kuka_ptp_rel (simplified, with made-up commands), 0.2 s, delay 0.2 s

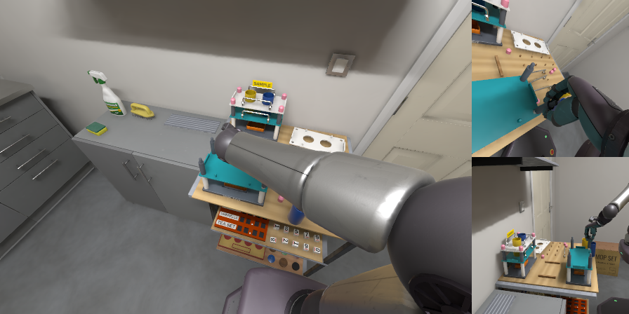R joints -57 7 -8 111 -41 73 115, 384 183 1028, 4 -4 -100, 65 -76 6, 11, tips 15 31 124, 24 56 125, 5 58 125, -10 43 55, -22 41 51. Torso joints 633. Base. Camera 16 177 1517, 64 19 -75, 28 -96 0

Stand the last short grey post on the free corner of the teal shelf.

PTP_REL {A1 0.00, A2 0.07, A3 0.01, A4 -0.02, A5 0.00, A6 -0.02, A7 0.03}
GRIP(0.6)
SET_thumb({thumb_x 0.4, thumb_y 7.2, thumb_z -4.6})
SET_index({index_x -0.2, index_y -3.2, index_z -1.6})
SET_middle({middle_x 0.2, middle_y -4.2, middle_z -2.3})
